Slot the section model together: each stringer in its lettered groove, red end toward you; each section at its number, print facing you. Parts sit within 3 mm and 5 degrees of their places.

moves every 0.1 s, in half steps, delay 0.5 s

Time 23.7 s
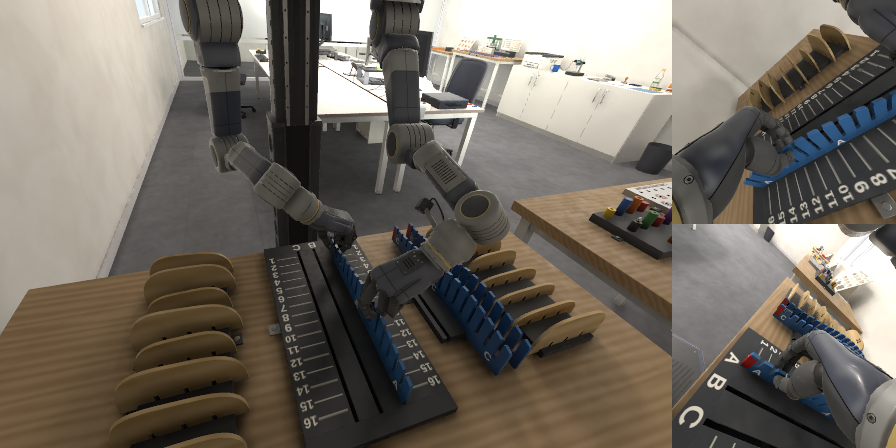C535 R508617394512599504593488534010t515534625i523560626m507559625r490543556l478542551e435582441 L527609341486599494593515533009t515465624i523441625m507440625r490457556l478458551e547561424

R588500533501502497500r500500502l501500502 L588498533r500500502l500500502
R588500533r500500502 L588498533r500500502
R586498534r500500502l500500502 L586498532501502497500
R579498530r500499501 L578498528r500501501l500500501
R567498525499500496500r500499501l500500502e542490487 L567498525r500501501
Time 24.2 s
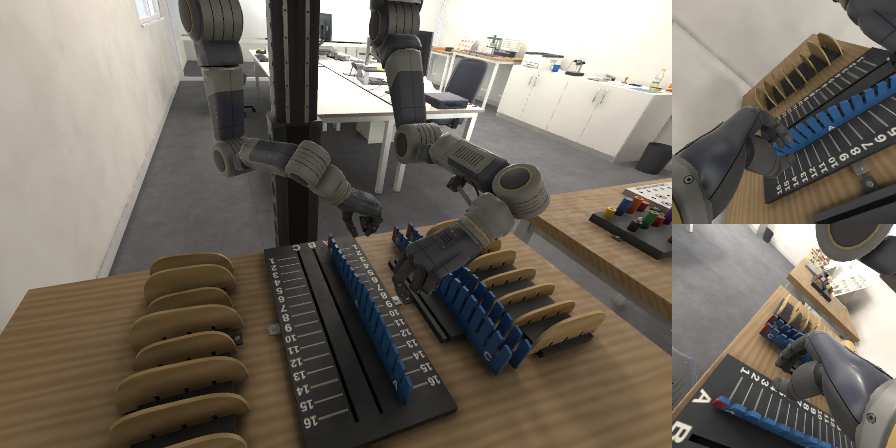C535 R525608399511599504593488534014t515532625i524562626m507561625r490541563l478540556e440581435 L544600347486599494593515534013t515467624i523439625m506439625r490459563l478461557e552561426

R548498518 L546498519
R527498512 L527498512r500500501l501500501
R511498507 L510498505r500500501
hold
R496500501 L496498501
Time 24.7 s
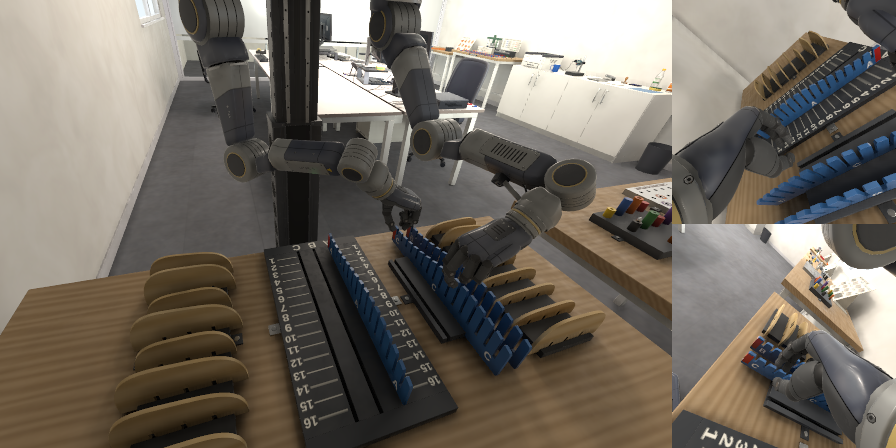C535 R548608408512599504594487533015t515532625i524562626m507561625r490541566l478540558e450579427 L567600355486599495593514533014t515467624i523439625m506439625r490459565l478461559e562559428

hold
hold
hold
hold
R496500499 L496498501
